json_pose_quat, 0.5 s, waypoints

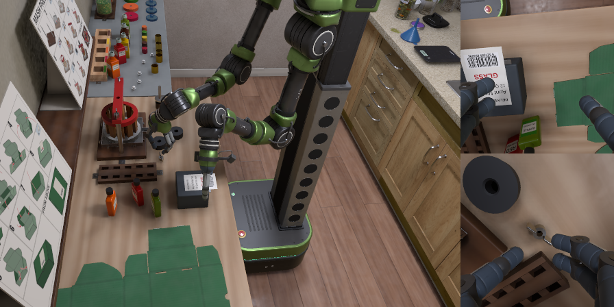R 548 140 65, 3 8 -100, -85 53 1, 30, tips 0 -23 145, 12 23 146, -12 23 147. L 406 435 176, 0 0 -100, 18 98 0, 90, tips 0 54 146, 12 -53 147, -12 -52 146. Base. Camera 555 1306 1170, -17 -70 -69, -98 16 9
{"right": {"position": [0.548, 0.140, 0.065], "rotation": [0.034, -0.482, 0.875, 0.026], "gripper": 0.030, "thumb": [0.000, -0.023, 0.145], "index": [0.012, 0.023, 0.146], "middle": [-0.012, 0.023, 0.147]}, "left": {"position": [0.406, 0.435, 0.176], "rotation": [0.001, 0.089, 0.996, 0.000], "gripper": 0.090, "thumb": [0.000, 0.054, 0.146], "index": [0.012, -0.053, 0.147], "middle": [-0.012, -0.052, 0.146]}, "base": [0.000, 0.000, 0.000]}

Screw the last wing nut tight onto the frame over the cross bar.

{"right": {"position": [0.550, 0.142, 0.057], "rotation": [0.004, -0.747, 0.665, 0.003], "thumb": [0.000, -0.024, 0.145], "middle": [-0.012, 0.023, 0.146]}, "left": {"position": [0.406, 0.434, 0.177], "rotation": [0.002, 0.089, 0.996, 0.003], "gripper": 0.089, "index": [0.012, -0.052, 0.147], "middle": [-0.012, -0.053, 0.146]}}
